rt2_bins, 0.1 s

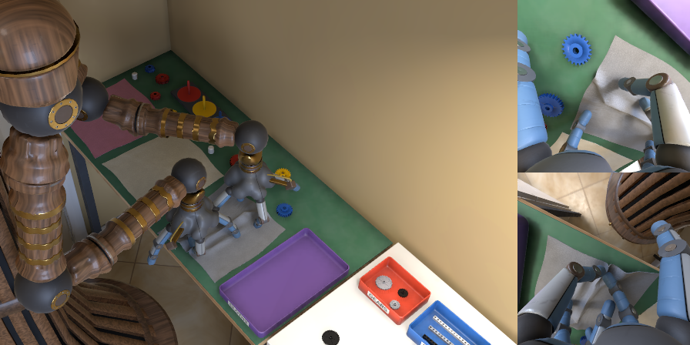R 361 -90 796, 0 0 -100, 4 100 0, 0, tips 0 -8 176, 116 0 177, 0 10 176, -116 0 177. L 537 -37 802, 0 0 -100, 6 -100 0, 80, tips 0 50 179, 146 0 157, 0 -50 179, -146 0 157. Base. Camera 47 -1104 2297, 29 59 -75, 91 -41 3

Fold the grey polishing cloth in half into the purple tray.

0 128 128 128 128 128 128 255 128 128 128 128 128 128 128 128 128 128 128 128 127 128 127 128 128 128 150 128 128 128 128 128 128 128 128 128 128 128 128 128 128 128
